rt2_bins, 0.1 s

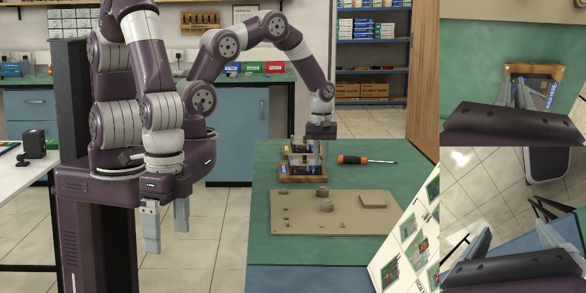R 285 -381 139, 0 0 -100, 0 100 0, 94. L 335 512 58, 0 0 -100, -98 -20 0, 15. Base. Camera 770 -1222 529, -40 89 -23, 91 41 -2

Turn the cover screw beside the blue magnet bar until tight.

0 128 128 128 128 128 128 0 128 128 128 128 128 171 215 128 128 128
